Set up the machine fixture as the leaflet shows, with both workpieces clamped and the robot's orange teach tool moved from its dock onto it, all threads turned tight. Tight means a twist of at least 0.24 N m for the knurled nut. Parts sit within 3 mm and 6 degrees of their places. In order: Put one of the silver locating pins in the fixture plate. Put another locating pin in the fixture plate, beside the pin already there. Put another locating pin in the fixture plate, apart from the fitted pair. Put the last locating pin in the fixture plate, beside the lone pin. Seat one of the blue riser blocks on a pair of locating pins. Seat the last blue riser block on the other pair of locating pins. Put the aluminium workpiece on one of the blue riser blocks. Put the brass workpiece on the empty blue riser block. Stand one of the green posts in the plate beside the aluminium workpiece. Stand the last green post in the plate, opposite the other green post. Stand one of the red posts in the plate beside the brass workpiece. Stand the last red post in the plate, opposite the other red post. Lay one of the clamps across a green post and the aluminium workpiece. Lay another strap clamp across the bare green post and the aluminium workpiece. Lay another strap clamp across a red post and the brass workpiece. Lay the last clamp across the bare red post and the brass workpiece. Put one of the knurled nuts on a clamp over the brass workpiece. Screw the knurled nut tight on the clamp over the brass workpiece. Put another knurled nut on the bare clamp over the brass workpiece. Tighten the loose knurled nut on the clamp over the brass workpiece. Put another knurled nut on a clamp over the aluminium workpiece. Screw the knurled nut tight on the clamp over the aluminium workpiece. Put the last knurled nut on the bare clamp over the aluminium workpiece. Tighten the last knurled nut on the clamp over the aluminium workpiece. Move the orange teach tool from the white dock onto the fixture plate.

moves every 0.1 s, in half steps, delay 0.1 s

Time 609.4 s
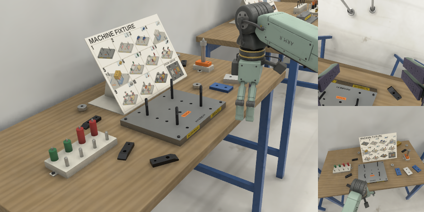C528 R556612451500600500464500407120e604571377

hold
B504499500
B514498501
B528495502
B543493503
B553491504
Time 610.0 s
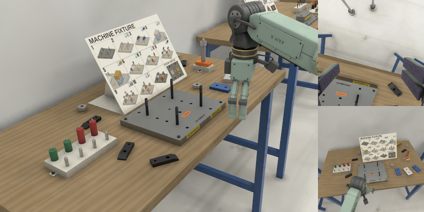C528 R550612455500600500464500407120e600571380

B559490505
B562489505
B563489505
B558490504
B547492503
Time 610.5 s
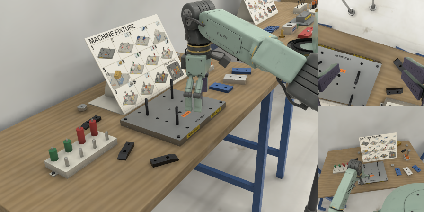C528 R522613469500600500466500406120e574571394

B537494503
B523496502
B509498501
hold
hold
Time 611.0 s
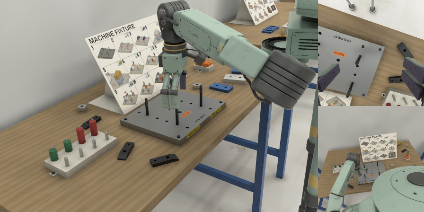C528 R510613475500600500466500406120e560571402

hold
hold
hold
R500500500500498500460
R496500498500494500460
R490502498500486500460
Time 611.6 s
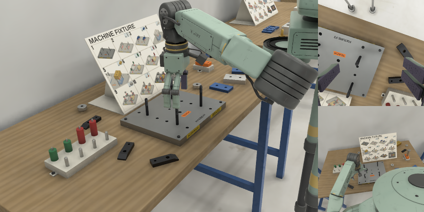C528 R510613474500600500467500405119e560571402

R482504498500474500460
R472504497500460500460
R462506495500444500460e487488510
R456508495500434500460e479498509
R452508493500428500460e479494512
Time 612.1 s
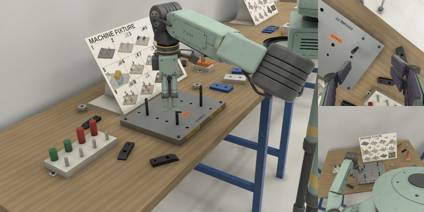C528 R503614474500600500502500400078e559568404

R449508493499424501460e473506509
R449508493499424501462e473500512
R448510495501424501500e471506511
R446508493500422503500e471506511
R449508493499422501500e474500514
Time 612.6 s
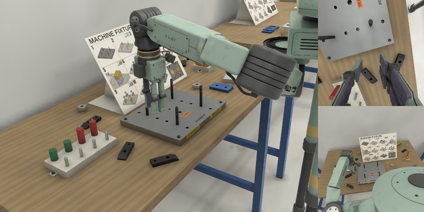C528 R490616472501600500565500424032e552568407

R449508493500422500500e478488518
R448508495500422500500e471506514
R448508492499422501500e469510513
R449510493499424501500e477496516
R449508493500424503500e474502516
